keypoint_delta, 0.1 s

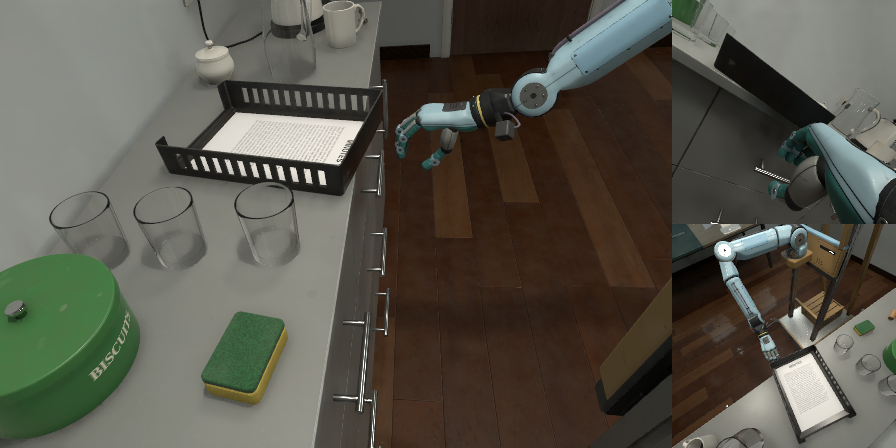R 100 525 777, -45 89 9, -85 -45 28, 36, tips 15 21 124, 21 72 125, 4 72 125, -12 73 122, -28 75 109. Camera 1299, -7 66 75, 100 10 0

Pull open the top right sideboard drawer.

R501518522500501501492495498t500500500i500500500m500501500l500500500
